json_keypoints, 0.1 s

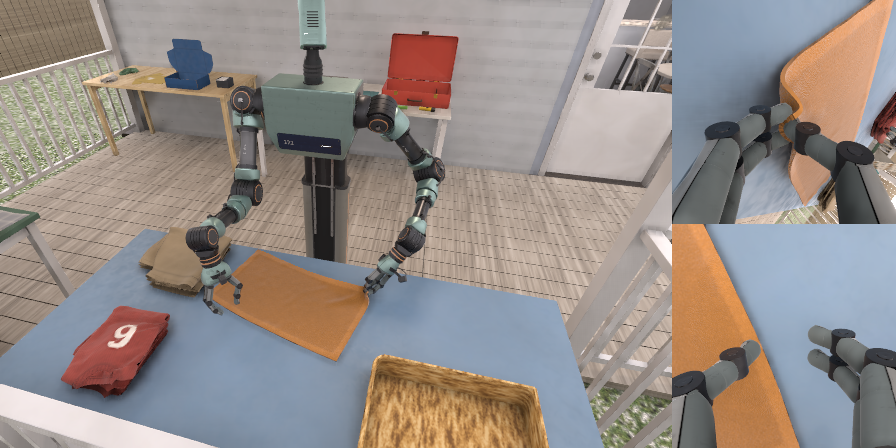R 590 -142 876, 21 28 -94, 80 -61 0, 41, tips 0 -30 145, 12 29 146, -12 29 146. L 372 274 825, 42 -53 -74, 61 -45 66, 0, tips 0 6 144, 12 -1 146, -12 0 145. Base. Camera 1259 358 1761, -79 -18 -59, -23 97 1
{"right": {"points": [564.9, -174.7, 988.8, 565.7, -123.1, 876.3, 614.3, -160.1, 876.2], "thumb": [0.0, -29.5, 145.5], "index": [11.5, 28.7, 146.4], "middle": [-11.5, 28.8, 146.4]}, "left": {"points": [321.7, 337.0, 913.9, 377.8, 269.3, 831.6, 365.6, 278.2, 818.5], "thumb": [0.0, 5.8, 144.0], "index": [11.5, -1.4, 146.2], "middle": [-11.5, 0.5, 145.0]}, "base": [0.0, 0.0, 0.000]}

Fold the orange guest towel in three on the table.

{"right": {"points": [564.0, -174.8, 988.9, 564.8, -123.5, 876.3, 613.2, -160.3, 876.3], "thumb": [0.0, -29.1, 145.4], "index": [11.5, 28.8, 146.4], "middle": [-11.5, 28.9, 146.3]}, "left": {"points": [320.9, 337.1, 914.3, 377.0, 269.3, 832.1, 364.8, 278.2, 818.8], "thumb": [0.0, -23.7, 123.7], "index": [11.5, 23.0, 130.9], "middle": [-11.5, 23.3, 130.6]}}
